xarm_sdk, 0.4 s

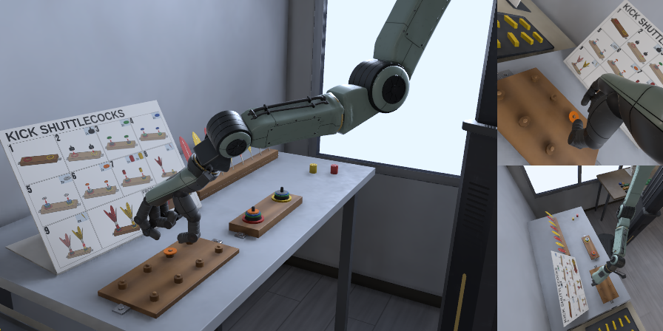R 224 611 883, 0 0 -100, 74 67 0, 22, tips 22 27 129, 22 85 131, 8 53 89, -13 49 79. Base. Camera -632 945 1344, 81 -49 -31, -52 -85 1
arm.set_servo_cartesian([224.4, 610.8, 882.8, -179.9, 0.0, 131.9])
arm.set_gripper_position(163)
arm.move_thumb(21.9, 27.5, 128.7)
arm.move_index(22.4, 84.7, 130.5)
arm.move_middle(8.1, 52.6, 89.1)
arm.move_ring(-13.4, 48.5, 79.5)
base.move(0.0, 0.0, 0.0)

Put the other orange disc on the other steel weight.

arm.set_servo_cartesian([222.8, 610.5, 856.2, -179.9, 0.0, 131.9])
arm.move_thumb(21.8, 27.6, 128.6)
arm.move_index(22.9, 84.9, 130.5)
arm.move_middle(8.1, 52.6, 89.2)
arm.move_ring(-13.4, 48.5, 79.6)
